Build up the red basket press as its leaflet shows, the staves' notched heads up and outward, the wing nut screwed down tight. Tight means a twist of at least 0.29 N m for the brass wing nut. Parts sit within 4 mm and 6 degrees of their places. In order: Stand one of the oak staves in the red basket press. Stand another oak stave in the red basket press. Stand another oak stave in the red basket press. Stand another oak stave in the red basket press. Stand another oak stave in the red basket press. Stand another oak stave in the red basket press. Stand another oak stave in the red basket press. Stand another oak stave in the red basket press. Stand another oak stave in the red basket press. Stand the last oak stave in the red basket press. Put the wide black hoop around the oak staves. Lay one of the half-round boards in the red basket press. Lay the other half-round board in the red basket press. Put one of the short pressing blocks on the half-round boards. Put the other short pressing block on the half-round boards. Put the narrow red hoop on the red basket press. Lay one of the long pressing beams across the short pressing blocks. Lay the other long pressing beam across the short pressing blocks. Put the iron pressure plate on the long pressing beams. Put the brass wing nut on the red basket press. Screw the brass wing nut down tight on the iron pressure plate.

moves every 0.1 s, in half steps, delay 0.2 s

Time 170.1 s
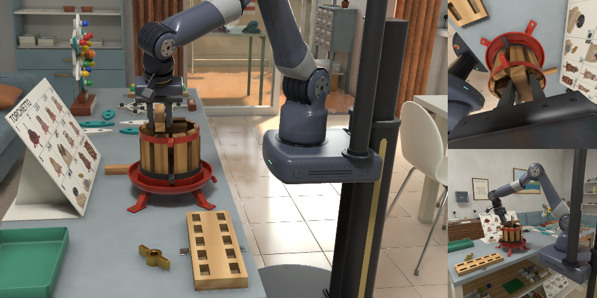C521 R459596540497594535401501487040e521506569

hold
R502490504
R502470504497500500500
R495454506497498500500
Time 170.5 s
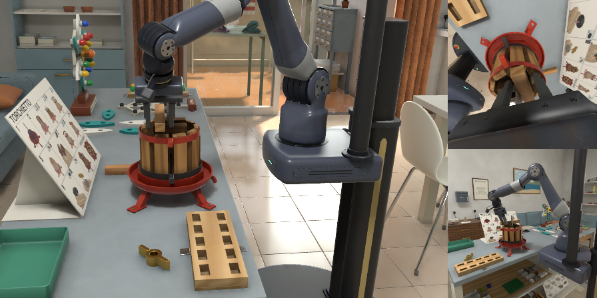C521 R459595540497594535401501487046e521505569

R483452512497492500500
R461462520496482499500
R438488533494472498500
R420510546494462498500
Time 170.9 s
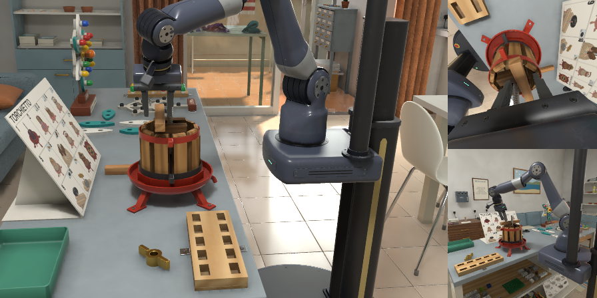C521 R456586542495595532402501482046e522503573

R415524563490450497500
R421532578488440496500
R432534586488436493500
R440536595487430490500
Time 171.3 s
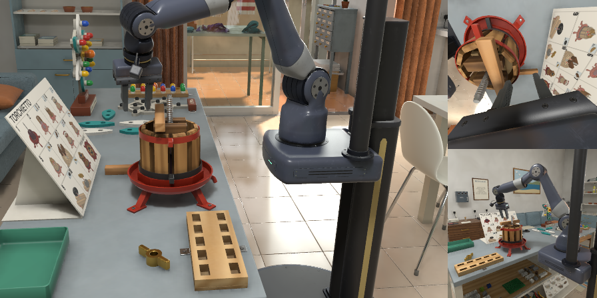C521 R439589553488597523412501452046e516505579

R450540596489428489500
R458550592491428488500
R464570581494430488500
R473586563494434488500
